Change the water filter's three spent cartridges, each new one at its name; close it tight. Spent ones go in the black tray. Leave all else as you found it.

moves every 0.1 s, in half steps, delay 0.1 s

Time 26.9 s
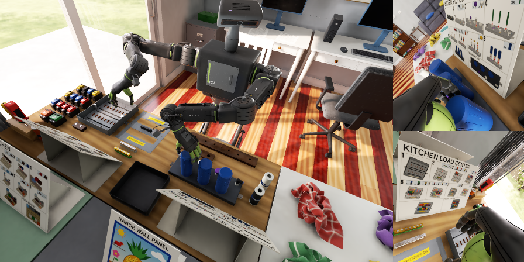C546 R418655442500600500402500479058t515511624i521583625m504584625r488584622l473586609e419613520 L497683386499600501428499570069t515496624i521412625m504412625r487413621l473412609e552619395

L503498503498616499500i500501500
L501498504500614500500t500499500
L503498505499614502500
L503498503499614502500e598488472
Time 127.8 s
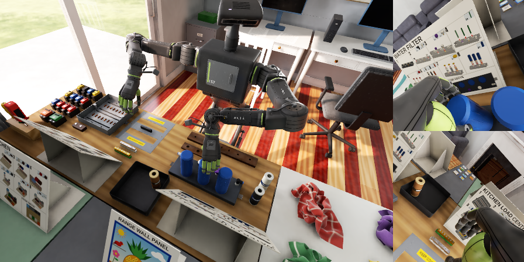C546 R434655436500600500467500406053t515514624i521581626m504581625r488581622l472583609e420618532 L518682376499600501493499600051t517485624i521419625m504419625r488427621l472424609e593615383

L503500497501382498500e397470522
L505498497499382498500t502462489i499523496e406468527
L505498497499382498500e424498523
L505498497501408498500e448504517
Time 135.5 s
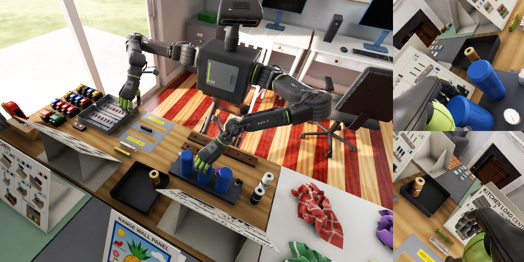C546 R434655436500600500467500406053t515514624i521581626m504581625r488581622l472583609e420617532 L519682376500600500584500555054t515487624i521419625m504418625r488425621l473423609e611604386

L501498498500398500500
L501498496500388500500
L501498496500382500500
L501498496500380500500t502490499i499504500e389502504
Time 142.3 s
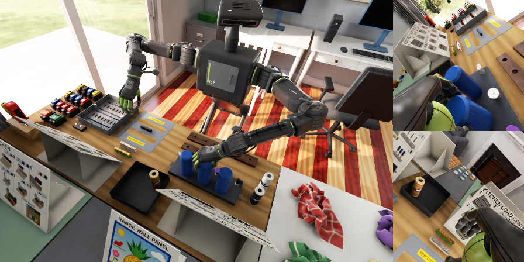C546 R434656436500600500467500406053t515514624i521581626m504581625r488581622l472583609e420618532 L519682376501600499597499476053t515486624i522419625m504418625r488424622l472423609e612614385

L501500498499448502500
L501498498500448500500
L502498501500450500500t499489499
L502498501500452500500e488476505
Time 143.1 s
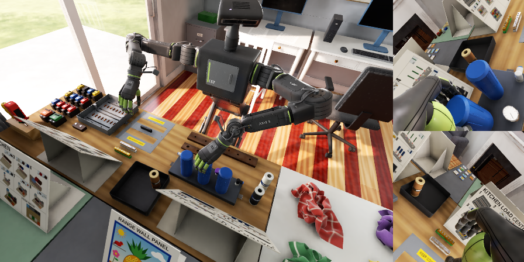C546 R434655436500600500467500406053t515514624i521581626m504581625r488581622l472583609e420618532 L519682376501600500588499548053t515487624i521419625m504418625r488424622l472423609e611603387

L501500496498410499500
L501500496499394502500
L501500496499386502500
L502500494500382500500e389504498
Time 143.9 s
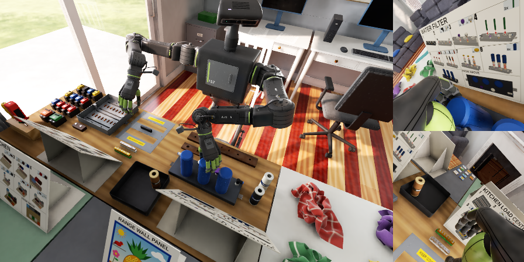C546 R433656436500600500467500406053t515514624i521581626m504581625r488581622l472583609e420618532 L518681374499600500451500587054t514488625i521420626m504419626r488424622l472423609e582612384

L506500500501382498500e423492525
L504500499500408500500t504488499i499503500e445500519
L504498499500456500500t504489499m500503499
Lt504490499
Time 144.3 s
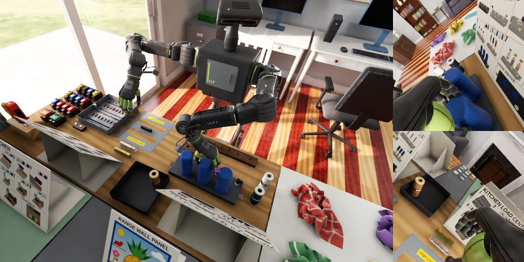C546 R433656436500600500467500406053t515514624i521581626m504581625r488581622l472583609e420618531 L518681374500600499405501532054t513487624i521419626m504418626r488424622l472423609e566610389

L504500501
hold
L502498501500500500500
hold
hold
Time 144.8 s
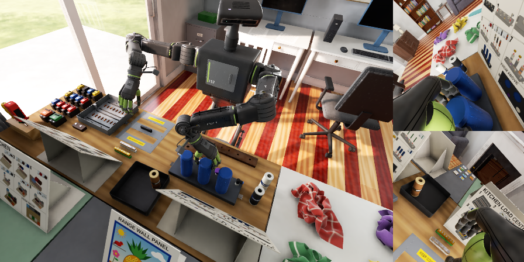C546 R434656436500600500467500406053t515514624i521581626m504581625r488581622l472583609e420617532 L519681374500600498405501530054t514488624i521420626m504419625r488424622l472423609e566610389

hold
L502498501502502501500t502494500i500502500m500501500
L504500501502504501500t500499500i500501500
L504500501502506501500t500502500i500498500m500498500r500498500l500498500
L502500501502514501500t500504500i500496500m500496500r500496500l500496500
L501500502500552500500t500506500i500493500m500493500r500490500l500490500
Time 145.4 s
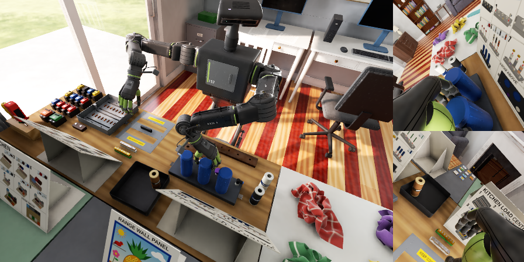C546 R434656436500600500467500406053t515514624i521581626m504581625r488581622l472583609e420617532 L519681374500600499406500533057t514490624i521419626m503418625r488423622l472422609e566610389

L501498502500594500500t500505500m500496500r500490500
L501496504501612498500t500502500e552464491
L501496504501616498500l501499500
L501498504500616500500e579472490
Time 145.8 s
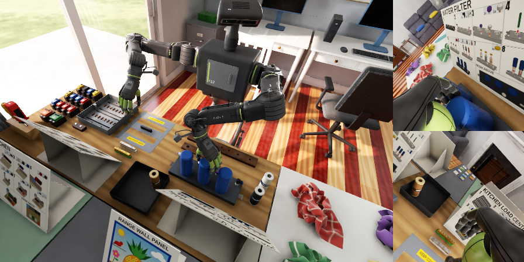C546 R434656436500600500467500406053t515514624i521581626m504581625r488581622l472583609e420618532 L518682374500600499440501580067t514495624i521413626m503413625r488413622l472412609e574605387

L503498505500616500500
L503498505500616500500t501500500l500499500e603486494
L503498503500614500500
L503498503500606500500e590498505
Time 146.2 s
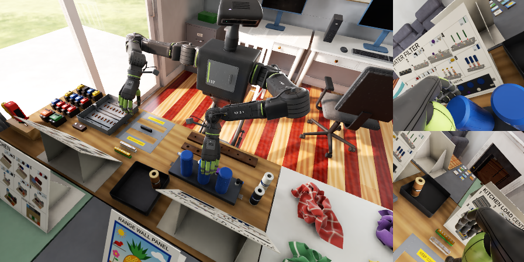C546 R434655436500600500467500406053t515514624i521581626m504581625r488581622l472583609e420618532 L518682375501600499524501597067t515494624i521412626m503413625r488413622l473412609e593600385

L506498502502598501500l500499500
L504498501502582501500e545488510
L502496499501560502500e516476510
L502496499501546502500
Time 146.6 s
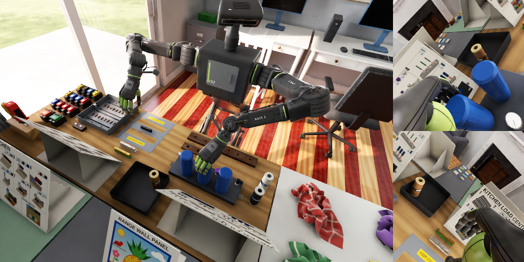C546 R434655436500600500467500406053t515514624i521581626m504581625r488581622l472583609e420618532 L519682376501600499586499551067t515494624i521412626m503413625r488413622l473410609e608597388

L502498499500542500500
L502498499500542500500
L502498499500544500500e519538491
L504498499500550500500e533576484
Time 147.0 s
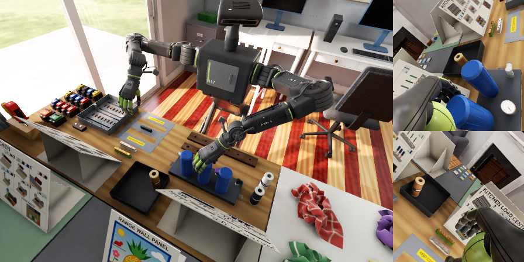C546 R433656436500600500467500406053t515514624i521581626m504581625r488581622l472583609e420618532 L519682376501600500597499524067t515494624i521412626m503413625r488413622l473410609e609596388

L506500500500554500500
L506498500500556500500
L504498501500560500500
L504498501500574500500
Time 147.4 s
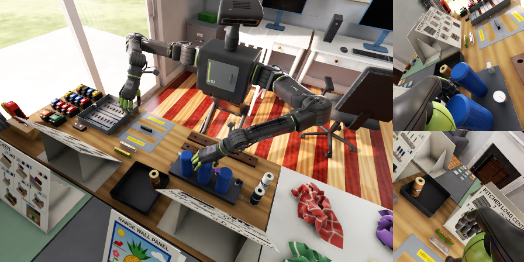C546 R434655436500600500467500406053t515514624i521581626m504581625r488581622l472583609e420617532 L519682375501600500599499486067t515494624i521412626m503413625r488413622l473410609e613610386

L504498501500590500500e449538489
L502500499500602500500
L502498499498610499500
L502498501498616499500e388512500
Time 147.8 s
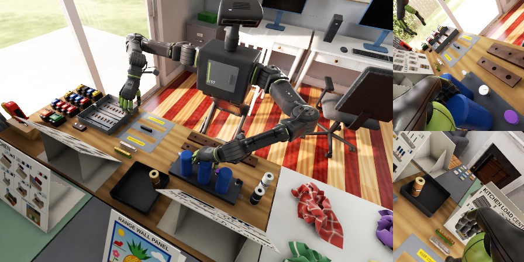C546 R434656436500600500467500406053t515514624i521581626m504581625r488581622l472583609e420618532 L520682375501600500570499429067t515494624i521412626m503413625r488413622l473410609e602619383

L502500501499618498500
L501498498499618498500e381498518
L501500498499616498500
L501498498499586498500
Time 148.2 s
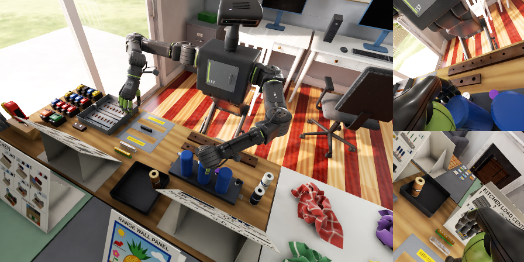C546 R433656436500600500467500406053t515514624i521581626m504581625r488581622l472583609e420618532 L520682375499600500490500401067t515494624i521412626m503413625r488413622l473410609e579622384

L502498499497540497500
hold
hold
hold
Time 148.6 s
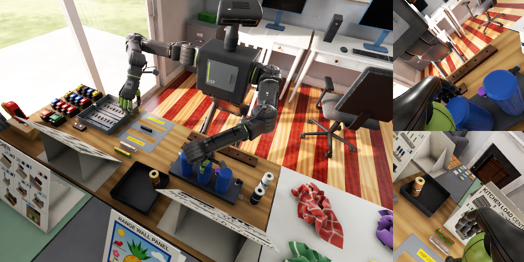C546 R434656436500600500467500406053t515514624i521581626m504581625r488581622l472583609e420617532 L520681375500600500452500412067t515494624i521412626m503413625r488413622l473410609e570621386

hold
L502498501500500500500t500494500i500503500m501505500r500505500l500504500
hold
Lm500505500r500505500l499504500
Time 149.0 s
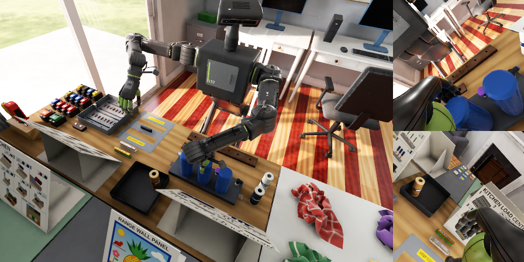C546 R433656436500600500467500406053t515514624i521581626m504581625r488581622l472583609e420618532 L520681374501600499452500412065t515493624i521413626m504414625r488413622l473412609e569621386

Lt500496500i500503500m500505500r500505500l499504500
Lt500496500i500503500m499500500r500505500l500505500
Lt500501500i500504500r500505500l500504500
Li500504500m500499500r500505500l500504500
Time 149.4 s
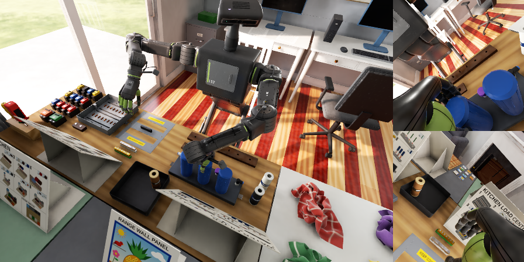C546 R434656436500600500467500406053t515514624i521581626m504581625r488581622l472583609e420618532 L520682374500600500452500412056t515489624i521417626m504418626r488420622l472418609e569621386

Lt500499500i500499500r500501500l500501500
Lt501484498i500507499m501505499r500499500
Lt502469494i500514498m500509498
L503498503500488500500t503461490i500520497m500512498
L503496503499446502500e538500487
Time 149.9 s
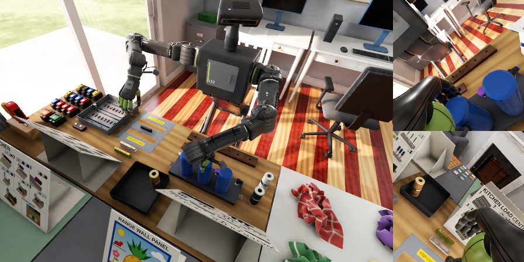C546 R434656436500600500467500406053t515514624i521581626m504581625r488581622l472583609e420618532 L520682374500600499452500412053t515486624i521419625m504417625r488423622l472421609e569621386

L503496505501404502500t503461489i499522496m501514498r500503500l500502500
Re500500500 L505496505501386502500t503462489m501515497e600500481
L503496505502382501500l500502500
Re500500500 L501496504500382500500i499523496r500505499e615488495
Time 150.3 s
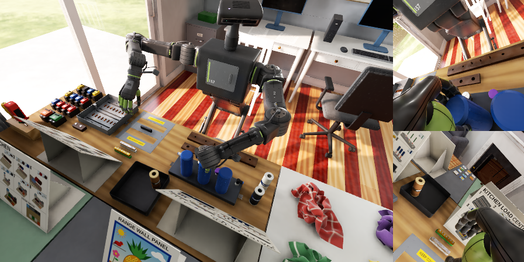C546 R434656436500600500467500406053t515514624i521581626m504581625r488581622l472583609e420617532 L520681375500600499511499401052t515485624i521419626m504417625r488424622l472422609e584622383

L501496504499384502500
L499496502499390502500e596470511
L500496500501398502500
L500496500501416502500
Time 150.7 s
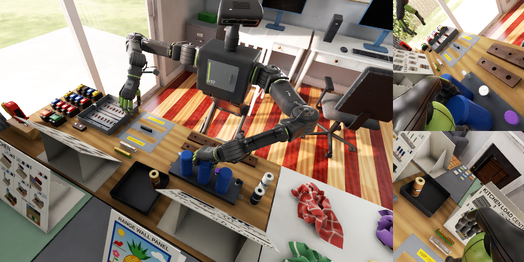C546 R434656436500600500467500406053t515514624i521581626m504581625r488581622l472583609e420618532 L520681376501600500583499444052t516485624i522419626m504418625r487426621l472423609e607617384

L498496499499434502500e524452510
L498496499498444501500
L498498499499448502500r500502500e489430511
L500496500499448502500e478430513
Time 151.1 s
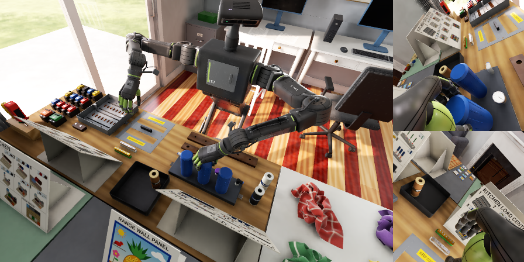C546 R434655436500600500467500406053t515514624i521581626m504581625r488581622l472583609e420617532 L519681376501600500600499495051t516485624i522419626m504418625r487427621l472423609e613607386

L500496500500450500500r501500500e485458509
L500498500500452500500e496494501
L501498498500452500500e503520495
L501498498499452502500r500503500e509542490
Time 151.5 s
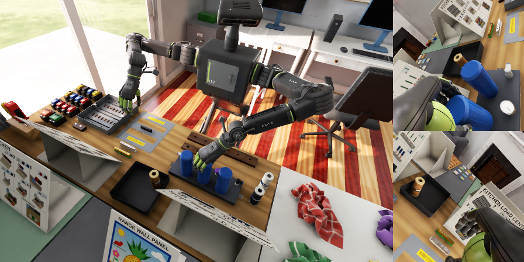C546 R433656436500600500467500406053t515514624i521581626m504581625r488581622l472583609e420617532 L519681376501600500595499532051t516485624i522419626m504418625r488426621l472423609e610598388

L501498498499444502500e501552488
L501498496500422500500e477550486
L501498496500400500500t501461488r500499500
L501498496500388500500
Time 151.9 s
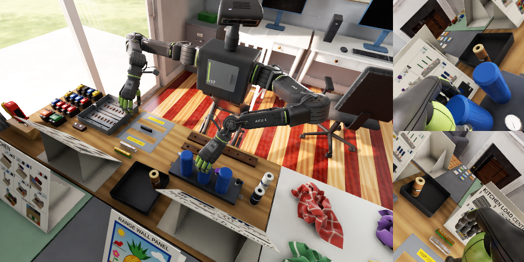C546 R434656436500600500467500406053t515514624i521581626m504581625r488581622l472583609e420617532 L519681376501600501571499570051t517485625i522419626m504418625r488427622l472423609e609608385

L502498494500384500500e398502494
L502496494498382499500r501502499e385498503
L503496495499382498500e394498509
L505494495501380498500e405504514
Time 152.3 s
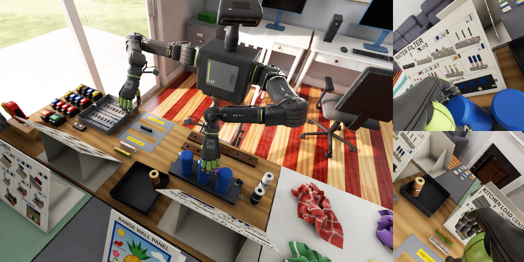C546 R433656436500600500467500406053t515514624i521581626m504581625r488581622l472583609e420617532 L518681375499600500493500600051t515485625i522420626m504418625r488426622l472423609e589610384

L507494496501382498500t503461488r500504500e411488522
L507492496501382498500e421486525
L504492499500390500500e434490524
L503496503500432500500r501500500e459494516
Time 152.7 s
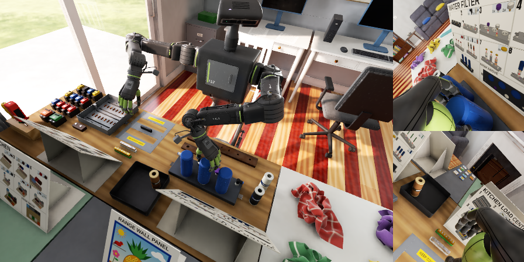C546 R434656436500600500467500406053t515514624i521581626m504581625r488581622l472583609e420617532 L518680374500600500418500557051t515485624i522420626m504418625r488426622l472423609e570609387

L501496502500476500500
hold
Li498522495r500503499
R504498499t500497500i500502499m500503500r500503500l500503500 L502494501
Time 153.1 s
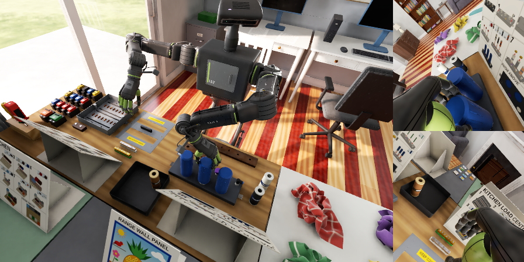C546 R434655436500600500467500406053t515514624i521581626m504581625r488581622l472583609e420617532 L519680374500600500404500529051t515485624i522420626m504418625r488425622l472423609e566608389

R517502490500498500500 L502476501
R535504478500496500500r500503500 L502452501e500462508
R555506463500494500500i500501500 L502426501e498444514
R573508451500492500500 L502410501e498430522
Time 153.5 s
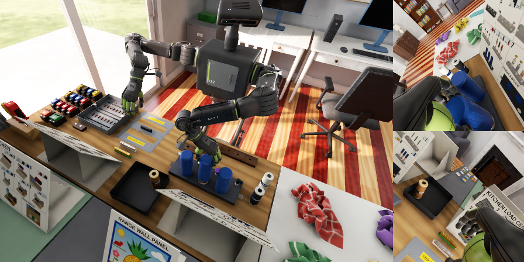C546 R438656432500600500468500405057t515511624i521583625m504583625r488583622l472586609e419616528 L518673374500600500405500530051t515485624i521419625m503418625r488426621l472423609e566604390

R583508443500490500500 L504402501e501426527
R588506440498490499500 L504400501e500430531
R589506439498490499500 L504400501e500436531
R589506439500490500500 L508400500e505448526
